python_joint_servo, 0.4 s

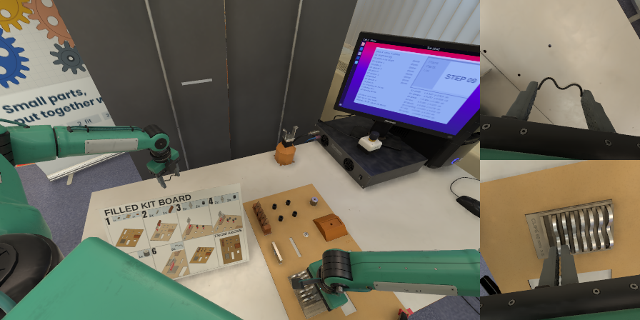R joints 77 26 -128 113 -121 58 -33, 387 -109 819, -1 -2 -100, 73 68 -2, 4. L joints 77 75 -103 97 83 -65 -75, 508 516 932, 1 0 -100, 99 -15 1, 62. Torso joints 771. Base. Camera 129 37 1566, 65 30 -70, 42 -91 0
right.servo_j([1.347, 0.452, -2.226, 1.968, -2.114, 1.012, -0.579])
right.gripper.move(0.004)
left.servo_j([1.347, 1.308, -1.797, 1.690, 1.448, -1.132, -1.309])
left.gripper.move(0.062)
torso.move(0.771)
base.move(0.000, 0.000, 0.000)

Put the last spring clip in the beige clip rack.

right.servo_j([1.349, 0.453, -2.225, 1.970, -2.112, 1.012, -0.579])
right.gripper.move(0.000)
left.servo_j([1.472, 1.077, -1.748, 1.553, 1.592, -1.425, -0.945])
left.gripper.move(0.058)
torso.move(0.770)
